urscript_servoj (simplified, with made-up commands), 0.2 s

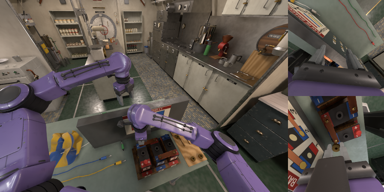R joints 71 4 107 103 -52 -141 -140, 357 83 188, 0 -1 -100, -95 -30 0, 26. L joints 117 46 80 97 -30 -120 -27, 501 200 323, 0 0 -100, 88 -48 0, 66. Torso joints 818. Base. Head 12 41. Camera 133 20 693, 74 16 -65, 21 -98 0
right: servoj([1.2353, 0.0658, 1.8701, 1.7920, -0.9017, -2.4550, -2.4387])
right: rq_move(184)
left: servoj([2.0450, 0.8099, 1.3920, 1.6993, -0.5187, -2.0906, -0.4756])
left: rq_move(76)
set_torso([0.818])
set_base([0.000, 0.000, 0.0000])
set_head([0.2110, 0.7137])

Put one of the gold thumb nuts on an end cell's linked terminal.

right: servoj([1.1746, 0.0593, 1.8699, 1.7873, -0.9709, -2.4485, -2.4887])
right: rq_move(223)
left: servoj([2.0450, 0.8114, 1.3924, 1.7007, -0.5192, -2.0900, -0.4759])
